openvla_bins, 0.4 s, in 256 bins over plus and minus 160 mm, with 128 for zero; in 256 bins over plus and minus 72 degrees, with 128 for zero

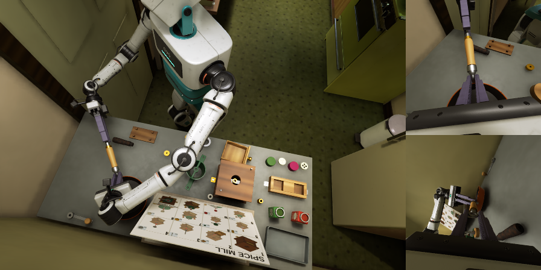R -441 21 952, 34 93 -11, -18 19 97, 30. L -381 184 935, -28 -30 91, 93 -33 18, 11. Base. Camera 1866, 5 -37 -93

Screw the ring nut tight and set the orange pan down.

128 129 128 157 206 117 0 128 128 128 128 128 128 0 128 128 128
